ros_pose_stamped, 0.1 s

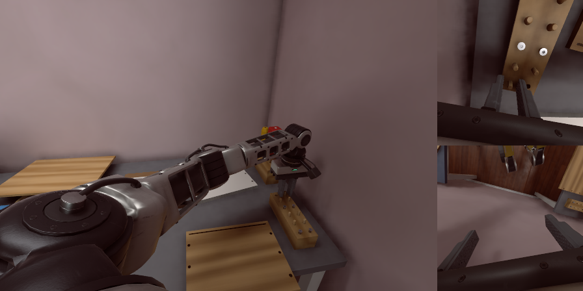R 311 -169 1297, 0 0 -100, 0 100 0, 110. L 575 334 818, 0 0 -100, -89 46 0, 22. Base. Head 53 27. Camera 95 73 1246, 54 71 -45, 80 -60 0
right_pose: {position: {x: 0.3111, y: -0.1688, z: 1.2967}, orientation: {x: 0.000, y: 1.000, z: 0.000, w: 0.000}}
right_gripper: {position: 0.1100}
left_pose: {position: {x: 0.5748, y: 0.3341, z: 0.8181}, orientation: {x: -0.520, y: 0.854, z: 0.001, w: 0.001}}
left_gripper: {position: 0.0220}
base: {forward: 0.0000, left: 0.0000, turn_left: 0.000}
head: {pan: 0.926, tilt: 0.468}

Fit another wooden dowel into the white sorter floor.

right_pose: {position: {x: 0.3110, y: -0.1688, z: 1.2967}, orientation: {x: 0.000, y: 1.000, z: 0.000, w: 0.000}}
left_pose: {position: {x: 0.5740, y: 0.3348, z: 0.8180}, orientation: {x: -0.520, y: 0.854, z: 0.001, w: 0.001}}
left_gripper: {position: 0.0000}
head: {pan: 0.923, tilt: 0.469}
